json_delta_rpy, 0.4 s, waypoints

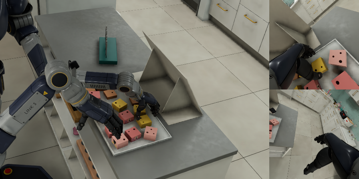R 468 -364 361, 0 0 -100, 100 0 0, 96, tips 15 -12 123, 21 106 124, 4 106 125, -13 107 122, -28 104 102. L 658 31 62, 1 0 -100, -90 -44 0, 66, tips 15 -6 125, 21 -87 126, 4 -87 125, -12 -88 122, -28 -89 109. Base. Camera 505 -1142 1151, 6 78 -63, 100 0 9

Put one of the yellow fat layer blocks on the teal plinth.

{"right": {"position": {"x": 0.7, "y": 0.4, "z": -0.3}}, "left": {"position": {"x": -4.2, "y": 0.3, "z": -33.1}, "rotation": {"roll": 0.6, "pitch": 0.1, "yaw": 0.5}, "grip": 0.48, "thumb": {"thumb_x": 0.0, "thumb_y": -11.0, "thumb_z": 0.0}, "index": {"index_x": 0.0, "index_y": 7.1, "index_z": 0.1}, "middle": {"middle_x": 0.0, "middle_y": 6.6, "middle_z": 0.1}, "ring": {"ring_x": 0.0, "ring_y": 9.9, "ring_z": 0.1}, "little": {"little_x": 0.3, "little_y": 9.3, "little_z": 0.5}}, "base": {"forward": -0.2, "left": 0.0, "turn_left": 0.0}}
